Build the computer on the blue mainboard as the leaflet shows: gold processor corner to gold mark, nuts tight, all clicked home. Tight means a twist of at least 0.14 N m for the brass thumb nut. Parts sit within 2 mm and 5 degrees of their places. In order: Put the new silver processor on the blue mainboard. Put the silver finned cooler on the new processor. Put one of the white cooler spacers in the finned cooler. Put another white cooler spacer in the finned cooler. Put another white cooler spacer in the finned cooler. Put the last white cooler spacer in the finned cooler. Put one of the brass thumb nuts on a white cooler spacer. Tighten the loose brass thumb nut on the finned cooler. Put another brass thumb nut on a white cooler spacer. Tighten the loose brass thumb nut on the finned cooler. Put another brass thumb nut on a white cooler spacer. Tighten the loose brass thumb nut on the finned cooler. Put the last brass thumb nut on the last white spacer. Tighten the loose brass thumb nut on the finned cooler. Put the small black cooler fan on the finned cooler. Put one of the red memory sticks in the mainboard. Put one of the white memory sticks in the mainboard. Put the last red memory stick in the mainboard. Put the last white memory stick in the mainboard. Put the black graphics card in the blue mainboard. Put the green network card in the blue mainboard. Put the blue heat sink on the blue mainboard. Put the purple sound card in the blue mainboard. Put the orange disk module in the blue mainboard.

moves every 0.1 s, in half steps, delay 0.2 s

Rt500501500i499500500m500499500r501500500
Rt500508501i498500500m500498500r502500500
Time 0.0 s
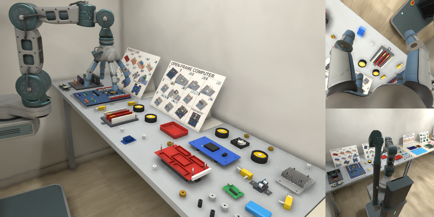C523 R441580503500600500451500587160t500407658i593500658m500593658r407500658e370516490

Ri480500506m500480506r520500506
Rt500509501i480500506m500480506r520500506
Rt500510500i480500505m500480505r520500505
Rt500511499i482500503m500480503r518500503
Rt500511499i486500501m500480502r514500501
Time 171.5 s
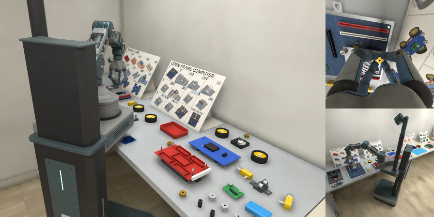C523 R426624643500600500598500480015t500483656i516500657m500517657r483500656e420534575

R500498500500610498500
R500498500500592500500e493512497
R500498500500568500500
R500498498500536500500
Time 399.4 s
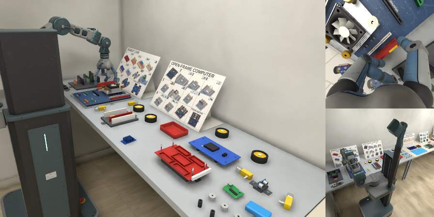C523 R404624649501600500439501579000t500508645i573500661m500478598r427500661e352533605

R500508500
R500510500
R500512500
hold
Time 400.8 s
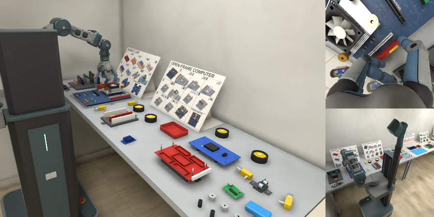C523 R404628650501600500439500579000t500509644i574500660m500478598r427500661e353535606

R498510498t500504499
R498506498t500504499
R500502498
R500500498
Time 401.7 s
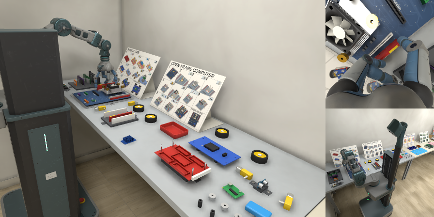C523 R404628650501600500439501579000t500510645i574500660m500479598r427500661e353534606

Ri506500500r495500500
Ri510500498r490500498
Ri509500497r491500497
Ri506500497
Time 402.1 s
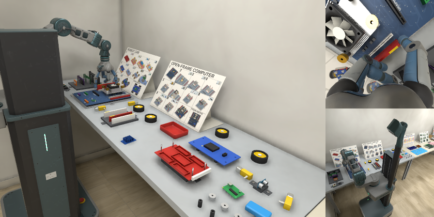C523 R404628649501600500439501579000t500516637i579500661m500480598r421500661e353534606

Rr497500498
hold
Rr499500499
hold
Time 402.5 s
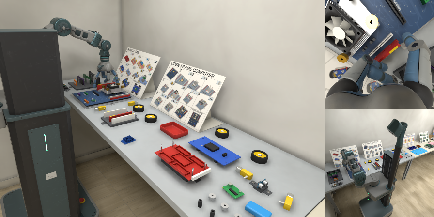C523 R404628649501600500439501579000t500516636i587500658m500480598r413500658e353534606

hold
R500488500
R501474496500502500500
R506462485500510500500
R512456472500522500500e493484479
R521462450500538502500
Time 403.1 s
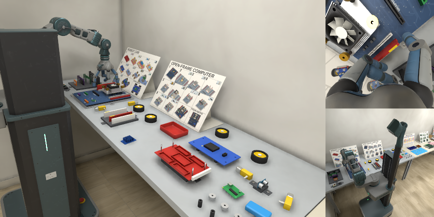C523 R405624649501600500440501580000t500516636i587500658m500480598r413500658e353532605

R528476431502552502500
R534490418500560500500
R535494414500564500500
R535498414500564500500
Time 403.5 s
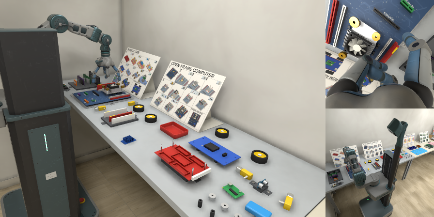C523 R408618639501600501463499593000t500516636i587500658m500480598r413500658e353529599

R537500411500564502500
R537500411500566502500
R535500412500566500500
R535500414500564500500
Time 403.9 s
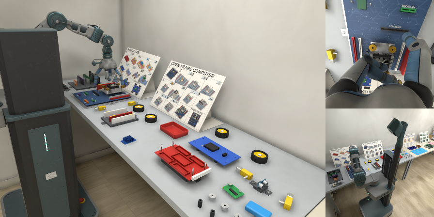C523 R417617618501600501516499599000t500516636i587500658m500480598r413500658e356525588

R535500414500564502500e523502466
R535502414498564502500e521506468
R535502412498566500500
R537502411500566500500
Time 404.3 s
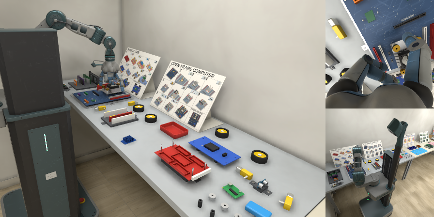C523 R425617599500600501561499579000t500516636i587500658m500480598r413500658e360524581

R537504411500564500500
R535504414500564500500
R535502414500564500500
R535502412500564500500
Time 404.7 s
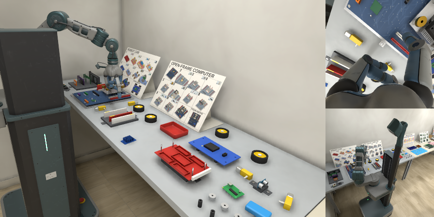C523 R432618580500600500591500541000t500516636i587500658m500480598r413500658e367525574

R537504411500566500500
R535504414500566500500
R535504414500564500500
R535502414500564500500e535522464
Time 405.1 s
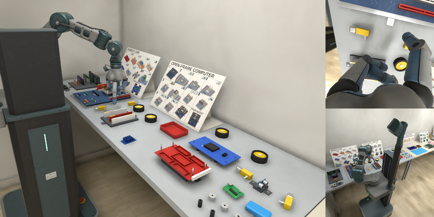C523 R440619561500600500600500492000t500516636i587500658m500480598r413500658e374526567

R535504414500564500500
R534504416500562500500
R533502422500558500500
R527502437498546500500
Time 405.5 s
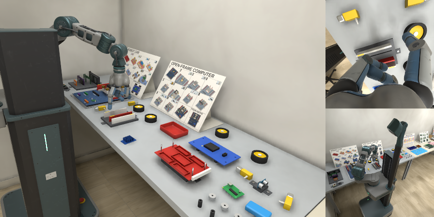C523 R446619544500600501588501452000t500516636i587500658m500480598r413500658e381530561

R519502453498534498500
R512502472500522498500
R506500485500512500500
R503498493
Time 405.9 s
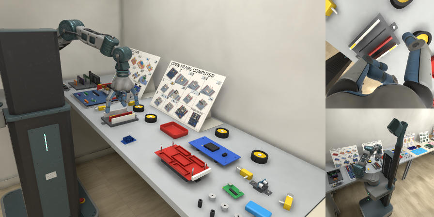C523 R452620530500600500563500423000t500516636i587500658m500480598r413500658e389533554

R502500498
R500500498500500498500
hold
R498500500500500500500
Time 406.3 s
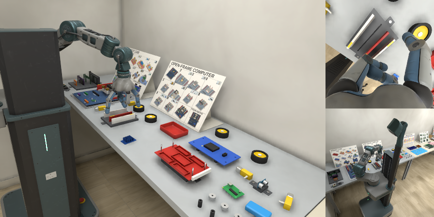C523 R453620528500600500561500421000t500516636i587500658m500480598r413500658e389533554

R500500502
hold
R500500500
R500510500
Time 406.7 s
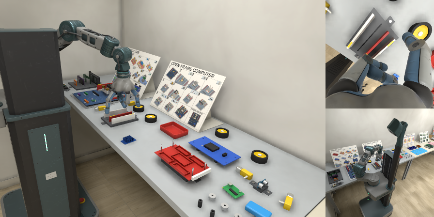C523 R453620528500600500561500420000t500516636i587500658m500480598r413500658e389533554

R500524500
R500540500
R500548502
R500538502
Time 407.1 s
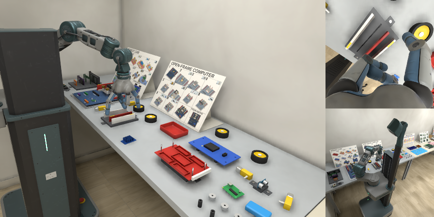C523 R453624528500600500561500420000t500516636i587500658m500480598r413500658e390535553

R498522500
R498510498
R500504500
hold
